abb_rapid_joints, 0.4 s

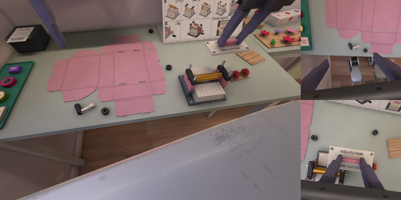R joints 118 78 -94 113 -84 101 44, 415 -398 149, 21 -4 -98, -16 -99 1, 51. L joints 135 30 -106 91 -52 98 -122, 419 135 245, 0 0 -100, 0 -100 0, 128. Torso joints 235. Base. Head -19 57. Camera 136 -23 391, 51 -18 -84, -33 -94 0
T_ROB_R: MoveAbsJ [118.3,78.2,-94.1,112.8,-84.3,100.8,43.6], vmax, fine, tool0;
T_ROB_R: g_MoveTo 51.0;
T_ROB_L: MoveAbsJ [135.0,29.8,-106.0,91.2,-51.5,97.5,-121.6], vmax, fine, tool0;
T_ROB_L: g_MoveTo 128.0;
Set_torso [235.1];
Set_base [0.0,0.0,0.0];
Set_head [-19.5,57.0];

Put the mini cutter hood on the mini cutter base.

T_ROB_R: MoveAbsJ [120.9,74.9,-92.7,127.8,-77.5,100.7,63.5], vmax, fine, tool0;
T_ROB_R: g_MoveTo 41.0;
T_ROB_L: MoveAbsJ [135.1,29.8,-106.0,91.0,-51.5,97.6,-121.7], vmax, fine, tool0;
Set_torso [234.0];
